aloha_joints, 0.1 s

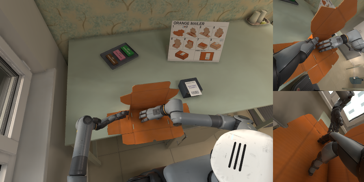R joints 33 39 -59 123 43 -58 -11, 441 52 1016, 22 3 -97, 9 99 5, 96, tips 17 -13 120, 29 102 125, 6 107 124, -18 106 121. L joints -4 55 0 108 119 -80 15, 400 227 1078, -60 -74 -31, -80 52 30, 29, tips 59 -103 74, 33 -144 95, 6 -153 101, -22 -145 97. Torso joints 810. Base. Camera 78 243 1938, 53 -14 -84, -23 -97 2
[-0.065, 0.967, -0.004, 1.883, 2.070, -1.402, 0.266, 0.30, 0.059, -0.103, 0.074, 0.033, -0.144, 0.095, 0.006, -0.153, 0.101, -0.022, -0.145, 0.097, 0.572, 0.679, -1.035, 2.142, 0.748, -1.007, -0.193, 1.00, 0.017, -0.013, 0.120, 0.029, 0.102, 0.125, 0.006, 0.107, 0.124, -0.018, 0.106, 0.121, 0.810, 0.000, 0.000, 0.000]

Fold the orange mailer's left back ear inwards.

[-0.069, 0.959, -0.028, 1.922, 2.051, -1.376, 0.291, 0.28, 0.059, -0.103, 0.074, 0.033, -0.141, 0.098, 0.006, -0.153, 0.102, -0.022, -0.144, 0.097, 0.575, 0.676, -1.044, 2.129, 0.739, -1.022, -0.187, 0.93, 0.017, -0.018, 0.119, 0.027, 0.091, 0.127, 0.006, 0.107, 0.124, -0.018, 0.107, 0.121, 0.810, 0.000, 0.000, 0.000]
